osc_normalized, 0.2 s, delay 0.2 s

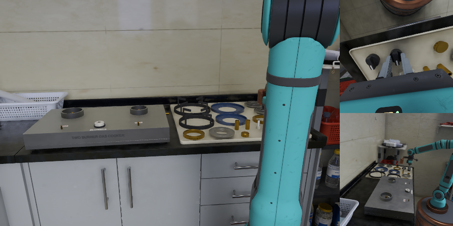R 449 -195 34, 0 0 -100, 1 100 0, 25. Camera -461 302 402, 95 -9 -30, -10 -99 -2

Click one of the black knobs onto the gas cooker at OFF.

[0.000, 0.000, 0.000, 0.000, 0.000, 0.000, 1.00]
